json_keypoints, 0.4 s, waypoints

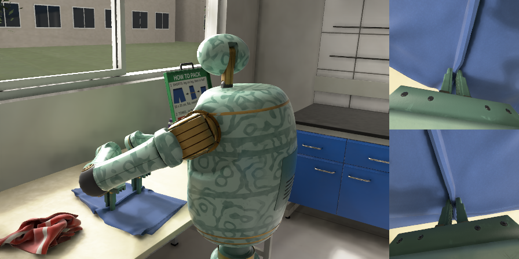R 476 -92 18, 0 0 -100, 100 -1 0, 10. L 479 73 16, 1 -1 -100, -100 1 -1, 10. Base. Camera -371 1091 684, 43 -86 -27, -89 -45 3
{"right": {"points": [476.0, -92.2, 137.6, 460.3, -91.6, 17.7, 490.7, -91.9, 17.5]}, "left": {"points": [478.4, 73.2, 136.4, 464.1, 72.7, 16.3, 493.9, 72.5, 16.5]}, "base": [0.0, 0.0, 0.000]}

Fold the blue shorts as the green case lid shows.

{"right": {"points": [475.6, -92.9, 138.8, 462.6, -92.3, 18.8, 487.7, -92.3, 18.7]}, "left": {"points": [478.9, 74.7, 138.1, 466.7, 74.2, 18.1, 492.0, 74.0, 18.2]}, "base": [-0.1, -0.4, -0.001]}
